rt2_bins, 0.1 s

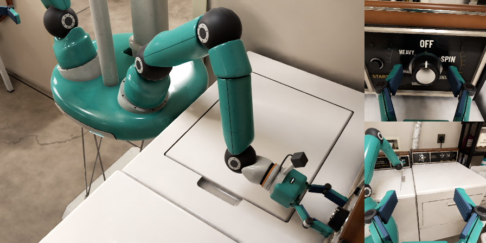R 341 -62 1214, 20 98 -8, 98 -19 4, 96. L 214 801 999, -1 99 -15, 100 1 0, 78. Camera 774 812 1715, -59 -42 -69, -58 81 0

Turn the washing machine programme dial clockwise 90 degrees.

0 128 128 128 128 128 128 0 128 128 128 128 128 128 154
